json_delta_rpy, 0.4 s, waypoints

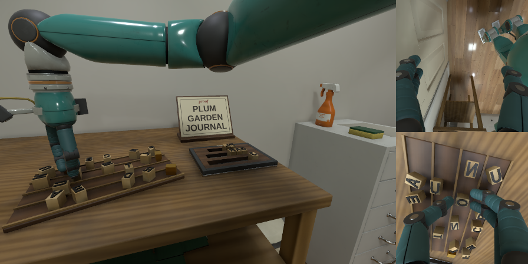R 569 -109 41, 1 0 -100, 100 -1 1, 26, tips 0 -22 146, 12 21 147, -12 20 147. L 193 339 275, 1 0 -100, -50 -87 -1, 126, tips 0 75 145, 12 -74 147, -12 -74 147. Base. Head -46 16. Camera 169 -67 200, 67 -69 -27, -72 -70 0

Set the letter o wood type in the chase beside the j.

{"right": {"position": {"x": 0.0, "y": -0.5, "z": -6.1}, "rotation": {"roll": 0.0, "pitch": 0.0, "yaw": 0.1}, "grip": 0.19, "thumb": {"thumb_x": 0.0, "thumb_y": 2.4, "thumb_z": 0.0}, "index": {"index_x": 0.0, "index_y": -3.2, "index_z": 0.0}, "middle": {"middle_x": 0.0, "middle_y": -2.3, "middle_z": 0.0}}, "left": {"position": {"x": 0.0, "y": 0.1, "z": -0.1}}, "base": {"forward": -0.1, "left": 0.0, "turn_left": 0.0}}
